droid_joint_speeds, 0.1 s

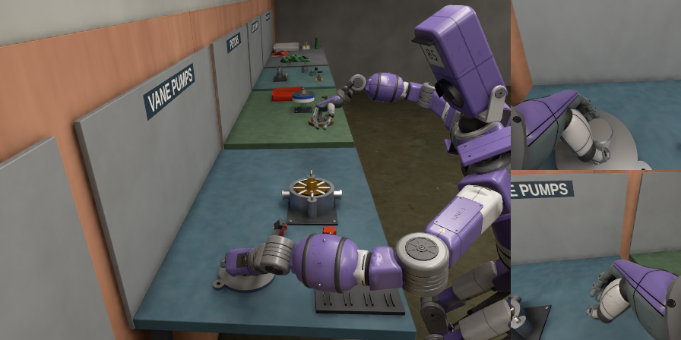R joints 128 79 -88 86 -70 53 -156, 573 -385 192, 11 57 -82, 98 -18 0, 14, tips 15 32 124, 23 61 125, 7 61 125, -10 41 66. L joints 91 60 -64 69 -72 40 -166, 653 331 33, 11 -63 -77, -99 -17 0, 56, tips 15 -11 124, 23 -83 126, 6 -81 125, -10 -40 66. Torso joints 370. Base. Camera 326 1105 698, 31 -85 -42, -95 -31 -6

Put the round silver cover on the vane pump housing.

[0.00, 0.00, 0.00, 0.00, 0.00, 0.00, 0.00, 0.85, 0.000, 0.000, 0.000, 0.000, 0.000, 0.000, 0.000, 0.000, 0.000, 0.000, 0.000, 0.000, 0.00, -0.01, 0.00, -0.02, 0.01, 0.00, -0.02, 0.45, 0.001, -0.032, -0.005, 0.005, 0.013, -0.005, 0.001, 0.025, -0.005, 0.000, 0.000, 0.000, 0.000, 0.000, 0.000, 0.00]
